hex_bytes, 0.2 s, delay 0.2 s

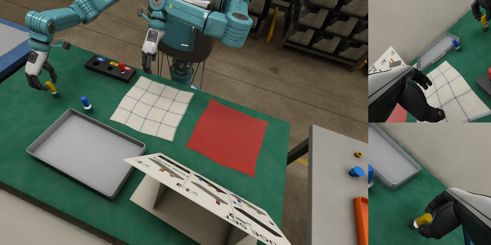R -490 610 546, 0 100 1, -46 1 -89, 31, tips 15 23 125, 21 69 126, 4 69 126. L -87 541 628, 0 100 0, 23 0 97, 63, tips 15 -8 124, 21 -85 126, 4 -85 125. Base. Camera 686, 8 84 54, 100 -9 0

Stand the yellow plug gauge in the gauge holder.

8027FF80A800800800FD68007F48018007EC8018007E9802800800800800800800584800800800800800800800800800800800800
